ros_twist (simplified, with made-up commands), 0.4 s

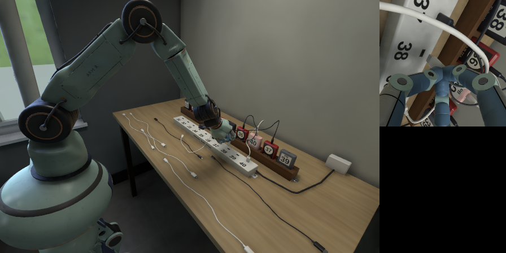R 620 -145 100, 67 3 -74, 74 -4 67, 0, tips 0 -7 147, 7 3 146, -7 3 147. Base. Camera 29 -621 556, 53 70 -48, 81 -59 3

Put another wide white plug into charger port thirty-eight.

twist: {linear: {x: 0.009, y: -0.011, z: -0.030}, angular: {x: 0.00, y: 0.00, z: 0.00}}
gripper: {position: 0.000}
thumb: {thumb_x: 0.000, thumb_y: 0.000, thumb_z: 0.000}
index: {index_x: 0.000, index_y: 0.000, index_z: 0.000}
middle: {middle_x: 0.000, middle_y: 0.000, middle_z: 0.000}
cmd_vel: {linear: {x: 0.000, y: 0.000}, angular: {z: 0.000}}
